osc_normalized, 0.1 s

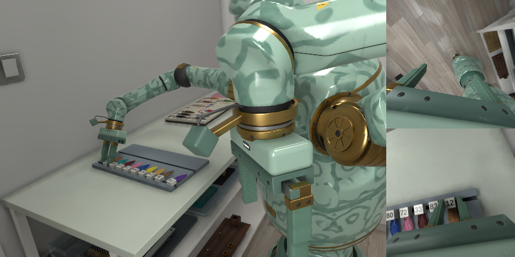R 596 -464 33, 37 32 -87, 64 -77 -1, 29. L 336 333 251, -4 0 -100, 1 -100 0, 110. Base. Camera 486 619 490, -20 -92 -33, -96 25 -10

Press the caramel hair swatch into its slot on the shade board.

[-0.005, 0.002, -0.004, 0.000, 0.000, 0.000, 1.00, 0.000, 0.000, 0.000, 0.000, 0.000, 0.000, -1.00, 0.000, 0.000, 0.000]
